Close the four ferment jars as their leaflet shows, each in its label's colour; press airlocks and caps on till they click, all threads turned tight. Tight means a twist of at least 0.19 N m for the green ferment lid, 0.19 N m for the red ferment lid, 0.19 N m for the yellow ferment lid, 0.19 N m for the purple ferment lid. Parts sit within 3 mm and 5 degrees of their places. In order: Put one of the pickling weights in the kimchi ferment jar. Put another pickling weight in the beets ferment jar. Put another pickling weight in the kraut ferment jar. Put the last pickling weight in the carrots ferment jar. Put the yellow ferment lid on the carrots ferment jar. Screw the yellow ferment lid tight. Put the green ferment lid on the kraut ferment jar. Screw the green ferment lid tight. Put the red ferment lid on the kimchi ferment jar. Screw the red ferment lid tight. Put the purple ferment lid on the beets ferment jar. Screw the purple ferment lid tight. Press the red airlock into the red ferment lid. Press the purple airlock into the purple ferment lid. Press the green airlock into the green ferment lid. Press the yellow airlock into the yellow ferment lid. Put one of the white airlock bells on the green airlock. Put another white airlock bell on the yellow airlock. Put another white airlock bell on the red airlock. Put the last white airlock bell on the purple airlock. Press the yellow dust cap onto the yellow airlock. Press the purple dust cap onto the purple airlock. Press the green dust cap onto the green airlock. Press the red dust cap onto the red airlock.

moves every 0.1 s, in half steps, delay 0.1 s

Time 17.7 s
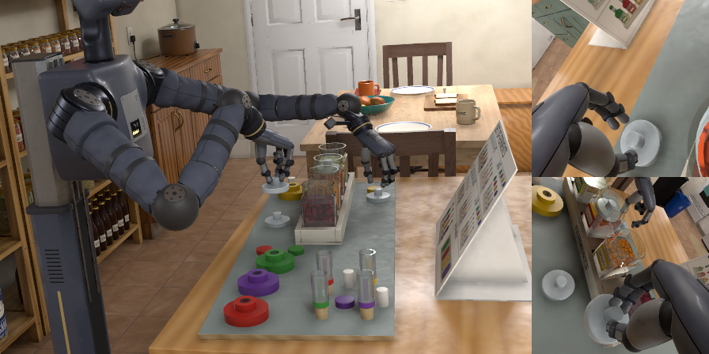C516 R504618685500600500579500561013t515532624i523560625m506560625r491541557l479541552e457608607 L569649745500600501429500571034t515478624i524429625m506429625r490460566l478461559e482602797

R600450484
R585492488
R559526491i498488496r500502499
R531540494
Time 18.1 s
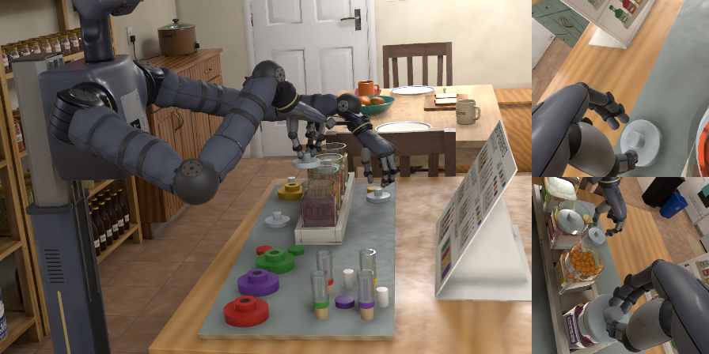C516 R523611683499600500579501561013t515532624i523560625m506560625r490542556l478541551e463603612 L569649745500600501429500571034t515478624i524429625m506429625r490460566l478461559e482602797

R510536497
R502520499
hold
hold
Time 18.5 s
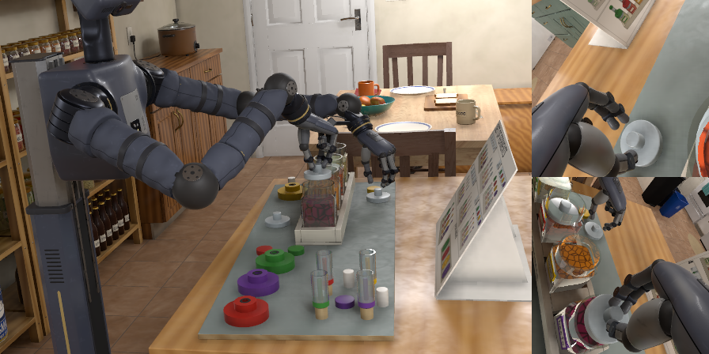C516 R526617682500600500579500561013t515532624i523560626m506560625r490543556l478541551e462605612 L569649745500600501429500571034t515478624i524429625m506429625r490460566l478461559e482602797

R498500501
hold
hold
R500510500504500502500
R500526500508500507500
